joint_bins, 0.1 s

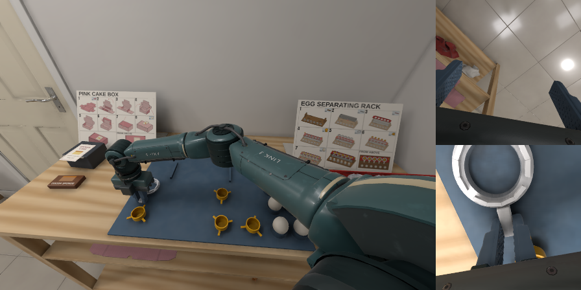R joints 82 1 -98 54 -92 78 89, 545 10 26, -1 0 -100, -57 -82 0, 13. L joints 46 103 -39 114 101 -94 15, 314 474 207, 0 0 -100, 0 100 0, 110. Torso joints 387. Base. Head -31 35. Camera 105 -45 512, 70 -41 -58, -51 -86 0

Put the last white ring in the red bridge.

131 130 129 132 129 131 129 0 128 128 128 128 128 128 128 255 128 128 128 128 128 128
